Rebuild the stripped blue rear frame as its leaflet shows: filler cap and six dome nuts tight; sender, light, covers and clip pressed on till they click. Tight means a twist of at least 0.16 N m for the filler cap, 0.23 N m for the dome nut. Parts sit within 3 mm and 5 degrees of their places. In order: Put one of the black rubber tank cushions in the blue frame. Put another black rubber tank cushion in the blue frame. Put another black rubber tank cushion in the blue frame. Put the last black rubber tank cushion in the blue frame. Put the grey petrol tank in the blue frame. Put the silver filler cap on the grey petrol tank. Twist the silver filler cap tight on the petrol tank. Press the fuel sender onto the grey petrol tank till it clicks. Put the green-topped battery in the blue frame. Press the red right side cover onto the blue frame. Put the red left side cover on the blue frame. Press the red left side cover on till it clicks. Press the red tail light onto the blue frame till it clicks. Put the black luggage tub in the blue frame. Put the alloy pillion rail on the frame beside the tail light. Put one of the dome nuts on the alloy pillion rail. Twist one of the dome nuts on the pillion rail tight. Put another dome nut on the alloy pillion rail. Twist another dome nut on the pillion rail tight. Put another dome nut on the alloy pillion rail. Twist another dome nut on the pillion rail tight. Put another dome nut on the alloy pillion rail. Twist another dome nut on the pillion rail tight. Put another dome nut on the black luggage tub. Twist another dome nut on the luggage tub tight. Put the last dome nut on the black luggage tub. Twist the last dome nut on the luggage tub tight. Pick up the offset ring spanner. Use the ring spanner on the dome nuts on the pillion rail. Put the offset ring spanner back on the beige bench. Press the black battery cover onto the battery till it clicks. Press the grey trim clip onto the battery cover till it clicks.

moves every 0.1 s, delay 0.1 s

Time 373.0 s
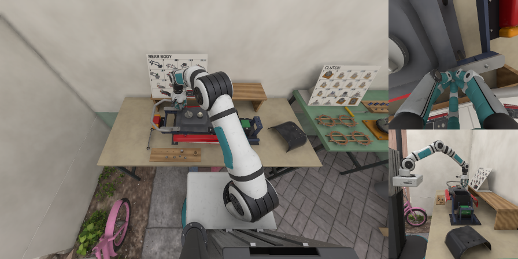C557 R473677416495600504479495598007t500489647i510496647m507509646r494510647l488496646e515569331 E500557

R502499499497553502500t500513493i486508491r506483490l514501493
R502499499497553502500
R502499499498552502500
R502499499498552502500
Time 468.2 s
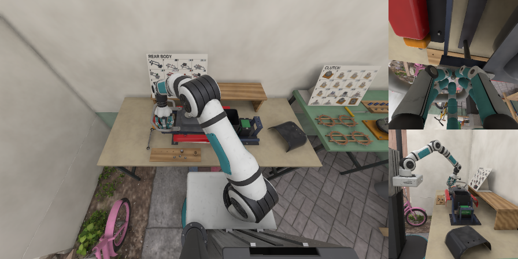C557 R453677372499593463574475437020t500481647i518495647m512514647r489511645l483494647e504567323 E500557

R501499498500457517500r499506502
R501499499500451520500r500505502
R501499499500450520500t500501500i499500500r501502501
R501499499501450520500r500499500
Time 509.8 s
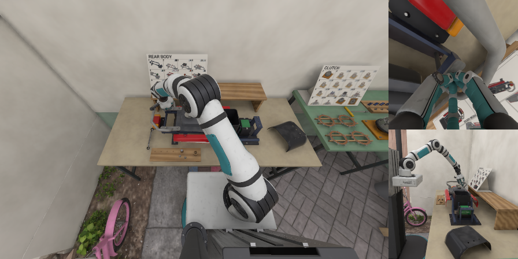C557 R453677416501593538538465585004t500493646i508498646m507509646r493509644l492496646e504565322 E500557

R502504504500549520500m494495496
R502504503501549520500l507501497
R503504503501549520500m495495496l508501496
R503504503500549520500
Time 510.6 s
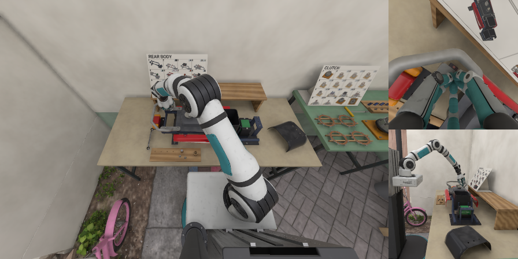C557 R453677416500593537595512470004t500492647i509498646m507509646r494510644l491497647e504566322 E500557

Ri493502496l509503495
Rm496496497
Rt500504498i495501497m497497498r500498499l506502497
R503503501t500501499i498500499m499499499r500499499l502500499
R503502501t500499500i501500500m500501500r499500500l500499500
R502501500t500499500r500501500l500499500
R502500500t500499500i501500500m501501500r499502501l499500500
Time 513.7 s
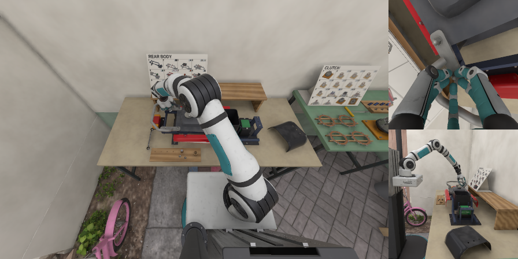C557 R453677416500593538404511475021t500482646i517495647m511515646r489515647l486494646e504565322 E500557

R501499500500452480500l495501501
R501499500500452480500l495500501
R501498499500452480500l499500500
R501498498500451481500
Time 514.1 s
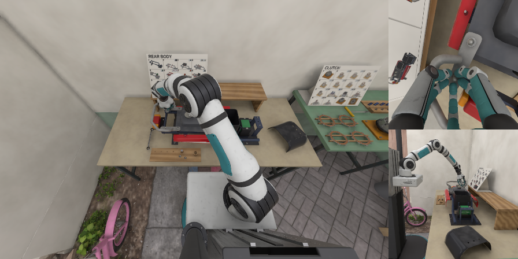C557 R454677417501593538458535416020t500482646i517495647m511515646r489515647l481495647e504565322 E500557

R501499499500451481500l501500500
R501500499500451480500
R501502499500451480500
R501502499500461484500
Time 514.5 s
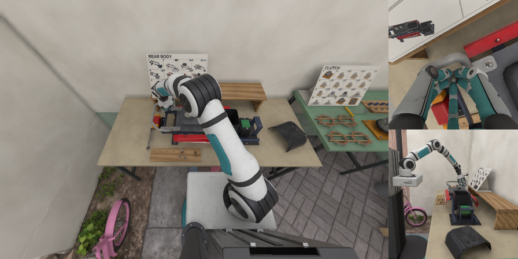C557 R453677416500593538534535413020t500482646i517495647m511515646r489515647l482495647e504566322 E500557

R501500499500480492500
hold
hold
hold
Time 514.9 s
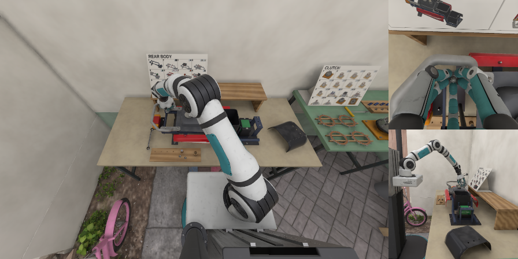C557 R453678416500593537560530426020t500482646i517495647m511515646r489515647l482495647e504566322 E500557

Rt500503500i496501500m498497500r502497500l503500500
Rt500505500i495502500m497496500r503496500l505501500
Ri494502500r503496500l505501500
Rt500505500i494502499m497496500r504495499l505502500
Rt500505500i494502499m497496500r501498499l505502500
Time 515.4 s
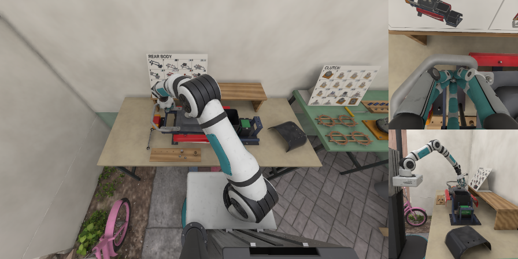C557 R453677416500593537559530425013t500486646i513496647m509512647r491513648l486496647e504566322 E500557

Rt500505500i497501500m500500499r501499499l506502500
Ri499500499m500500499l501500499
Rt500504497i492502495m495493495r506492495l508502495
Rt500507494i486504491m491487492r510487491l513504491
Rt500510493i483506489m489484490r512483489l517505489
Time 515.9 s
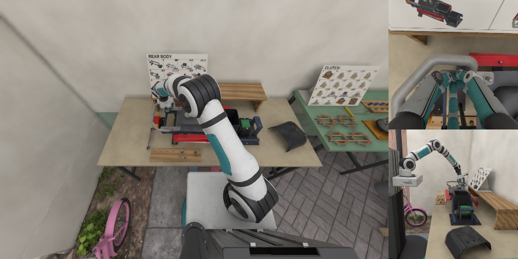C557 R453677416500593537559530425009t500490647i510497647m508511647r491512647l489496647e504566322 E500557

R501500500501511504500m490486491r511485490l516506490
R501500500501530512500l515507490
R501501500501543518500i485507490m489488491
R501501500500548520500
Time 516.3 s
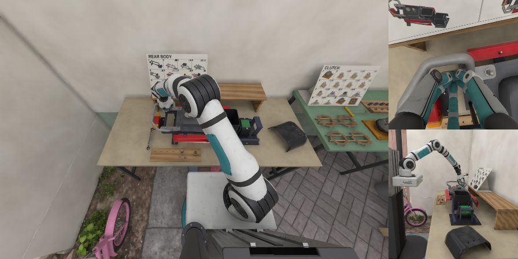C557 R453677416501593538533535412008t500490646i509496647m508509647r493512647l489497647e504566322 E500557

R501501499500549520500
R500501499501549520500m488490491r508484490l515505491
R500501499501549520500i487509491m487490491r508483490
R500501500500549520500
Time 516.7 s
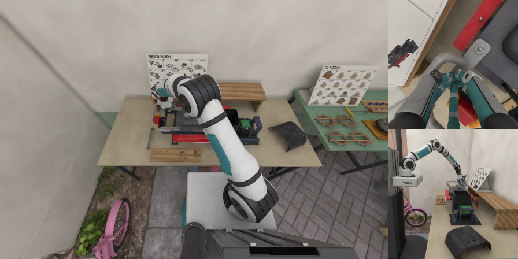C557 R454677416501593538458535416007t500491646i508495646m509507646r493512647l490498646e504566322 E500557

R499501500500549521500i488510492m485492491r508483489l515503491
R499501500501549521500t500509495i489510492m484492491r508482488l516503490
R499501500501549520500
R499502501500549520500i489510492m484491490r509488490l516502490
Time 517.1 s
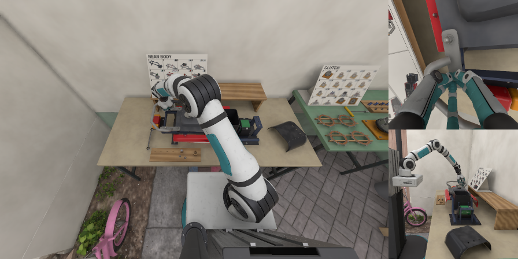C557 R454677416501593538407514467005t500492645i507496646m508508646r492508646l490497647e504566322 E500557

R499502501500549521500t500505497i494509495m488494493r507491494l512501493
R499503502501549521500t500502499i496508497m491497496r506494495l509500495
R500504502501549520500i495506497m496496498r504497498l507502496
R500504502500549520500t500504498m498496498
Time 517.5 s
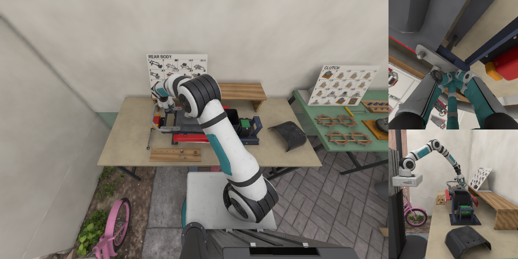C557 R453677416501593538408486536002t500491646i508497646m503508645r493506645l491495646e504566323 E500557

R500504502500549520500i494506496m498495497r505495497l507504496
R501504502500549520500i495505497m497494496r505496497
R501504502501549520500
R501504502501549520500i495505497m498494497l507503496
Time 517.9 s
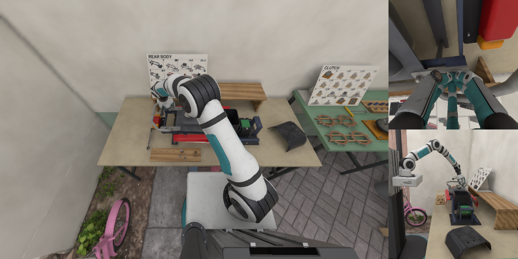C557 R453677416501593537461466586003t500491646i508498646m504508646r493507646l490496646e504566322 E500557

R501504502500549521500
R501504502500549521500i493502496
R501505502500549520500
R500505502500548520500
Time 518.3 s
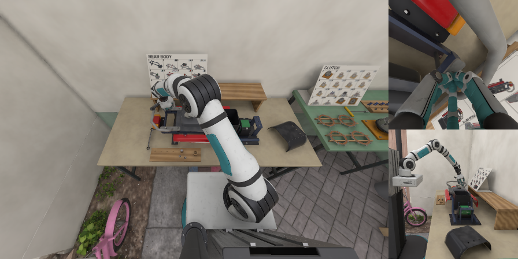C557 R453677416501593538537465586003t500491646i508498646m506508646r493507646l491497645e504565322 E500557

R500505502500549520500
R501505502500549520500
R501505502501549520500m496494496l505501498
R501505502501549520500l506499498
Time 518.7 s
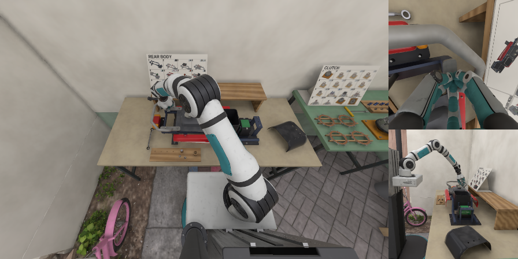C557 R453677416501593537591484539003t500491646i509496647m506508646r494508646l491498645e504566323 E500557

R501505502500549521500
R501505502500549521500
R501505502500537515500l506498498
R501505502500517507500
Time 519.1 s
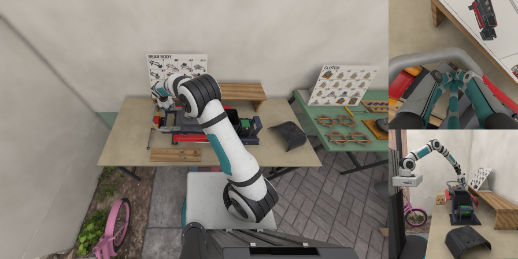C557 R453677416500593538595512471004t500490646i510497647m507508646r495508645l491498645e504565322 E500557

hold
Rl507498497
Rl506498498
Rt500502499i496501498m498497498r501498499l503499499
R500503502t500499500i501500500m500501500r500500501l499500500
R501502502r500501500
R501501501t500499500m500501500r499501500
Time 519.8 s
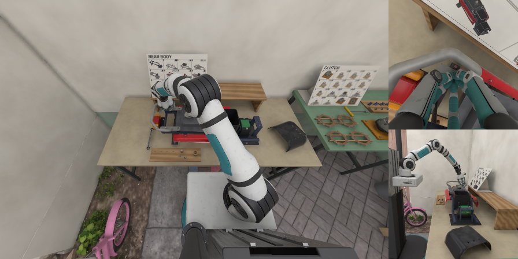C557 R453676416500593537592515463005t500490647i511497648m508509647r495509645l490498646e504565322 E500557

R501501501501499500500i500500499r499501500l500499500
R501500501t500499499i501500499m500501499r499502500l499499499
R501499500500487495500t500495500i504498500m502504500r496505501l495497500
R501500500500468487500t500494500i505498499m502504499r494507501l493496500
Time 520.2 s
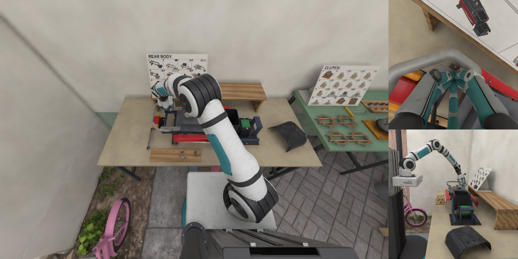C557 R453676416500593538592514464008t500488646i513496647m509510647r494509645l489498646e504565322 E500557

R501500500501455482500m502503500r494508502l493496501
R500498499501452481500r497503501l497499501
R500498499500452480500i505499501r500499501
R501499499500452480500i502500500
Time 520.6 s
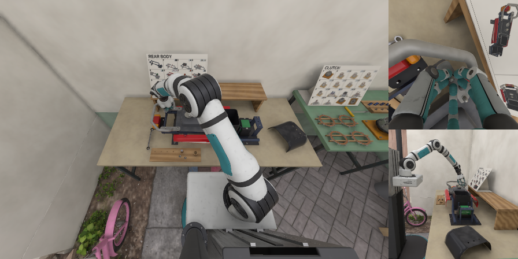C557 R453677416500592538598492520021t500483646i516495646m511514646r488517646l482494646e504565322 E500557

R501499499500452480500l501500500
R501498500500451481500i499500500
R501499500500451481500m503502501
R501499500500452480500m504503501
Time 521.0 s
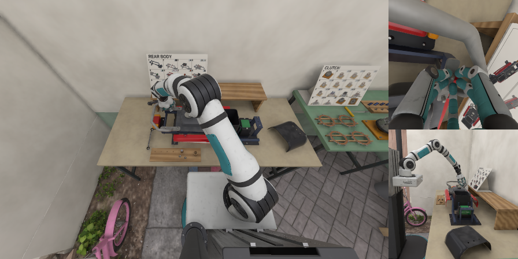C557 R453677416500593538555468577018t500482646i518495646m508513645r489515647l483494646e504565322 E500557

R501499500500452480500m504503502
R501499499500452480500m503503502
R502499499500452480500m500500501
R501498499500451480500m499499499
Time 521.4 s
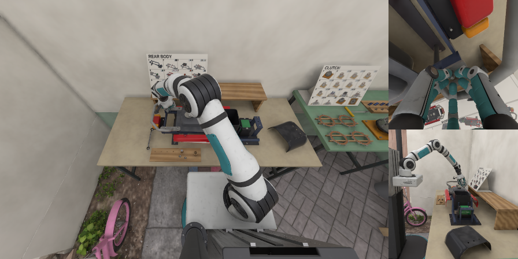C557 R454677416501593538481463591020t500482646i517494646m512515647r489513646l483494646e504565322 E500557

R500499500500451481500r500503501
R500499500500452481500r500505501
R501499500500452480500
R501499499500452480500r499505501
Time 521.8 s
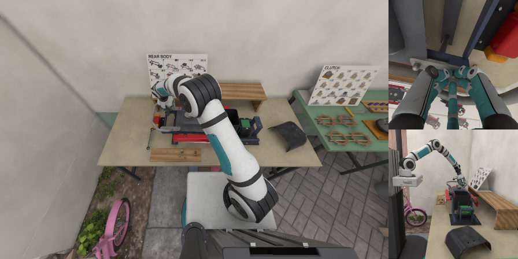C557 R453677416500592538418478553018t500482646i517494646m511514646r491512646l483494646e504565322 E500557

R501499499500452480500r499501500
R501498499500452480500r500499500
R501498499500451480500l498501501
R501499500500451480500r500499500l496501501
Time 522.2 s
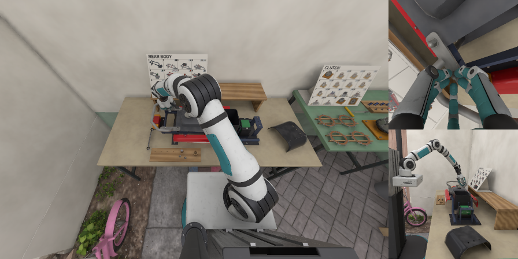C557 R453677416501593538401506486020t500482646i517494646m511514646r489516646l486494645e504565322 E500557

R501500500500452481500l495501502
R501499500500452481500l495500502
R501499499500452480500
R501498499500452480500l500499500
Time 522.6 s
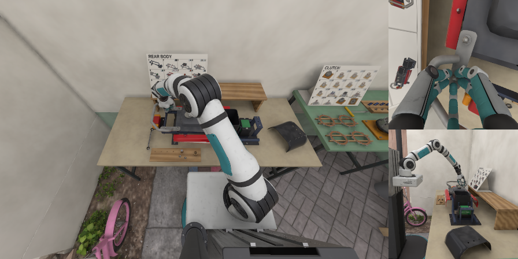C557 R454677416500593538440530426020t500482646i517494646m511514646r489515646l482495647e505565322 E500557

R501499498500451480500
R501499499500451481500
R501501499500451480500
R501502499500453481500
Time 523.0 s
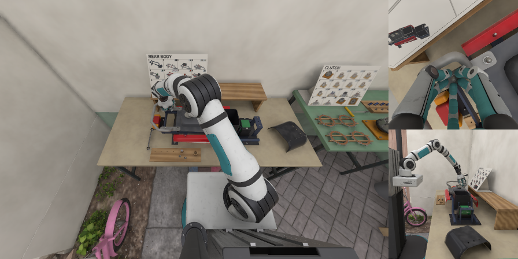C557 R454677416500593538513537408020t500482646i517494646m511514646r489515646l482494647e504565322 E500557

R501501499500468487500
R501499499
hold
hold
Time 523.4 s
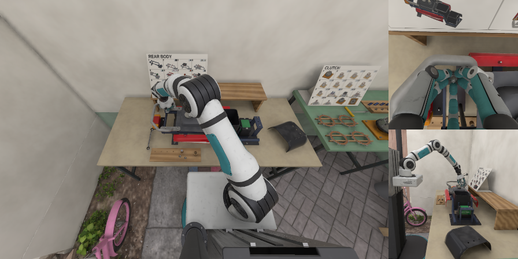C557 R454678416501593538559530425020t500482646i517494646m511514646r489515646l482494647e504566322 E500557

Rt500503500i498501500m498499500r502498500l503501500
Rt500505500i496501500m497497500r503496500l505502500
Ri496501500l505502500
Rt500505500i495501500m497496500l506502500
Rt500505500i495502500m497496500r500500499l506502499
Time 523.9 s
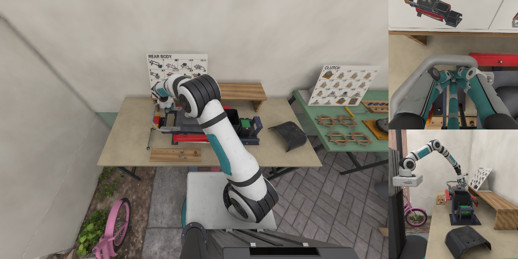C557 R453678416501593538559530425013t500487647i514495647m509512646r491513647l486495647e504566322 E500557

Rt500505500i495502500m501500500l506502499
Rt500506500i494502500m500501500l501500499
Rt500500499i493502501m500500499
R502500499500499500500t500503498i492501500m498497498r501498499l505501498
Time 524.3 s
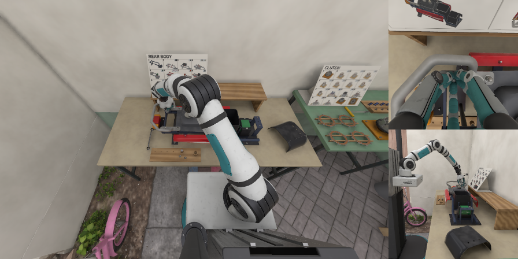C557 R453677416500593538559530425011t500490648i511497648m509512647r491513647l488497648e504566322 E500557

Rt500507496i491502493m495491495r505493496l511503495
Rt500511494i487505488m492488493r508489493l516505491
Rt500512493i484506486m491488492r510487491l519506488
R501500499500509504500r509487491l517507489
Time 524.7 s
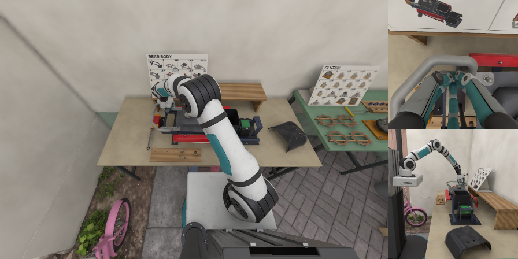C557 R453677416500593538560530426008t500492647i509498647m508509646r491513646l490496647e504566322 E500557

R501501499500528511500i484505489m491491493
R502501499500543517500l513508492
R501501499500548519500
R501501499500549520500
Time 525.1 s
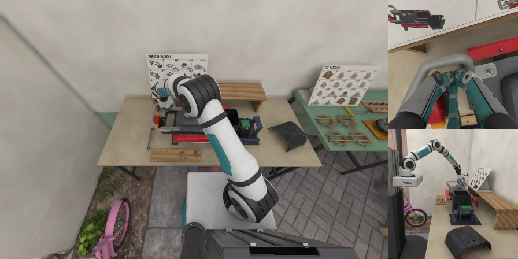C557 R453677417500593537526536410007t500492647i508497647m508509646r492513646l492496646e504566322 E500557

R500501498501549520500i486506490m490491492r507486491l514507490
R500502498501549520500m488492492r507487492
R500502498500549520500i487508491m485493492r507490493l516504490
R500502499500549520500
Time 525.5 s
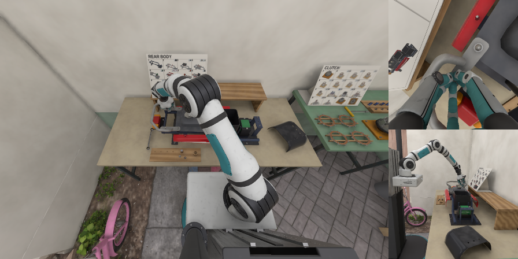C557 R454677417501593538451533419006t500492646i507496646m511507646r492508644l491498647e504566322 E500557

R499502499500549520500i487506491m483494492r508493495l516503490
R498502499501549521500m482495492r509493494l517503489
R498502500501549521500
R497501501501549521500m481496492
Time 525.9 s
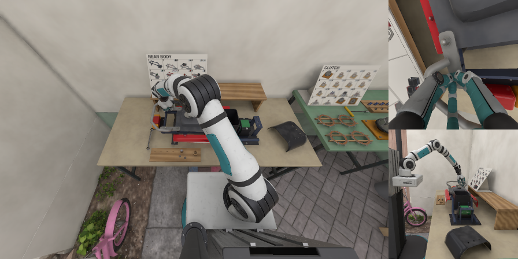C557 R454678416501593538402508482005t500493646i506496645m511506646r491508645l491497647e504566322 E500557

R497501502501549521500r510494494l517503490
R498501503501548521500m482496491r511493493l517504489
R498502503501548521500t500509495i489505493m488495493r510495495l515504491
R499502504501549520500t500505497i494504496m501493497r502499499l509503494
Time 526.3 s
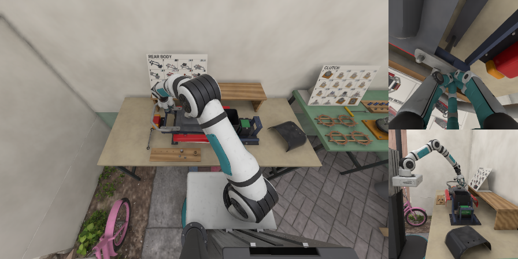C557 R454677416501593537416480550002t500493646i506496645m502510645r493507644l492496647e504565323 E500557

R499502504500549520500m503492497l505506496
R500503504500549521500
R501503504501549521500m500495498l505506496
R501503504501549520500
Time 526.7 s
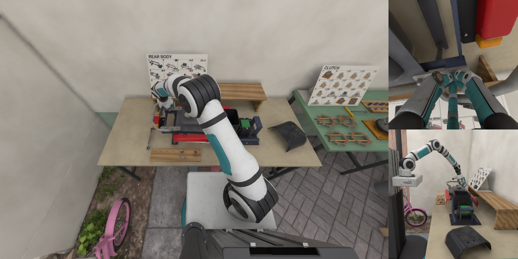C557 R453677416501593537478464591002t500493646i507496646m506507645r494508644l492497646e504566323 E500557

R501503503501549520500m497497498r501498499
R501503503501549520500r501498499l505503497
R501503504500549520500
R501503504500549521500
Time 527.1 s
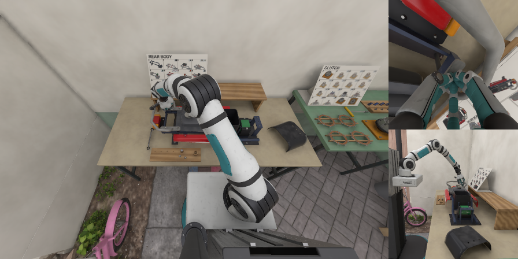C557 R453677416501593538543466583003t500493646i509497646m507508645r495509644l492498645e504565322 E500557

R501503503501549521500
R502504503501549520500
R502503503501549520500
R502503503500549520500
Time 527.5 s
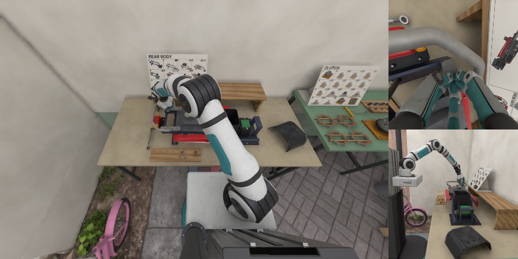C557 R453677416500593538597490523005t500492646i510497647m507509646r494510644l492498645e504565322 E500557

R502503503500549520500
R503503502500538515500
R503503502501519508500l506501498
hold
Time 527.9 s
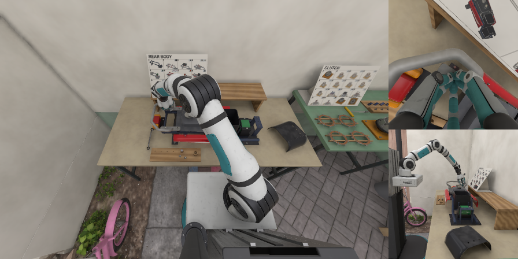C557 R453677416500593537594513468004t500492646i510497647m507509646r494509644l492499645e504566322 E500557

R503504501500501500500m496496497l506500498
hold
Rm496495497
R503503501t500503499i495501498m498497499r501499500l503500499
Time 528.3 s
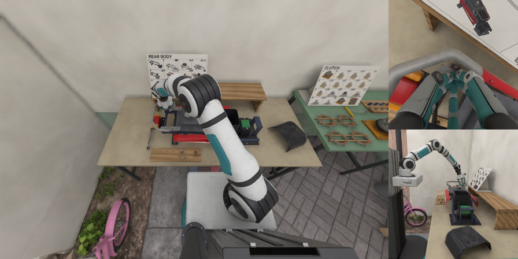C557 R453677416500593538592515463004t500491647i510497647m506509646r494509644l491500646e504565322 E500557

R503502501t500501500i500501500m501500500r500501500l501500500
R503501501t500500499i501500500l499500500
R503500501t500500499m501500500r499501500
R503500501500499499500t500499499i500500499m501500499r499501500l499500500
R502499501i500500499m501501499r499501500l499500500
R502499500501488495500t500496500i504499499m503504500r497504500l495498500
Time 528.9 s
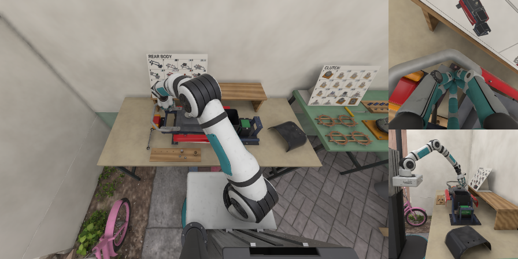C557 R453676416500593537592514464008t500489647i513497647m508511646r492510644l489499646e504565322 E500557

R502499500501470488500t500493500i505498499m504505501r496506501l492496500
R502499499500457483500m503504501l492495500
R501499499500452481500i505497501m501501501r498503502
R500499500500451480500l499499501
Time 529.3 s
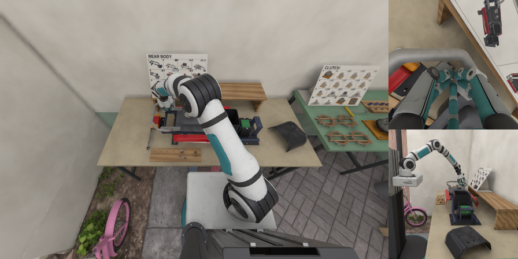C557 R454677416500593538600500500020t500483647i514496645m511515646r489515645l483496646e505565322 E500557

R500499499500452480500r500500501l501500501
R501499499500452481500i500500501r501499500
R501498500500451481500i499500500r501498500
R501499500500451480500l501500500
